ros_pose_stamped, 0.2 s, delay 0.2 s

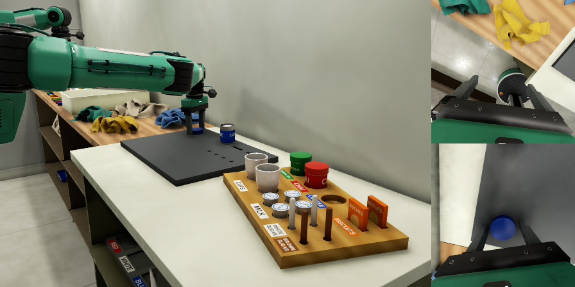R 772 -124 33, 0 0 -100, -99 -10 0, 70. L 517 289 240, 0 0 -100, 0 -100 0, 110. Base. Camera -272 -1045 378, 75 60 -28, 62 -79 -2
right_pose: {position: {x: 0.7721, y: -0.1241, z: 0.0333}, orientation: {x: 0.743, y: -0.670, z: -0.001, w: 0.000}}
right_gripper: {position: 0.0701}
left_pose: {position: {x: 0.5170, y: 0.2887, z: 0.2405}, orientation: {x: 1.000, y: 0.000, z: -0.001, w: 0.001}}
left_gripper: {position: 0.1100}
base: {forward: 0.0000, left: 0.0000, turn_left: 0.000}

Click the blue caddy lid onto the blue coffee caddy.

right_pose: {position: {x: 0.7721, y: -0.1243, z: 0.0315}, orientation: {x: 0.740, y: -0.673, z: -0.001, w: -0.004}}
right_gripper: {position: 0.0301}
left_pose: {position: {x: 0.5169, y: 0.2887, z: 0.2405}, orientation: {x: 1.000, y: 0.000, z: -0.001, w: 0.000}}
